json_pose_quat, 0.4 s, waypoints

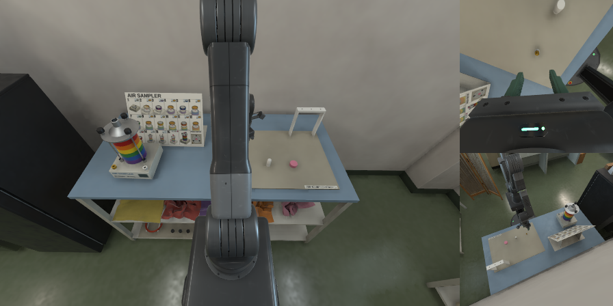R 511 -43 934, 0 0 -100, -86 -51 0, 54. Base. Head 1 49. Camera -90 2 1571, 65 1 -76, 2 -100 0
{"arm": {"position": [0.511, -0.043, 0.934], "rotation": [0.001, -0.868, 0.496, 0.002], "gripper": 0.054}, "base": [0.000, 0.000, 0.000], "head": [0.018, 0.859]}

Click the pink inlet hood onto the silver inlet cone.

{"arm": {"position": [0.515, -0.184, 0.886], "rotation": [-0.001, -0.914, 0.407, -0.002]}, "head": [0.016, 0.859]}
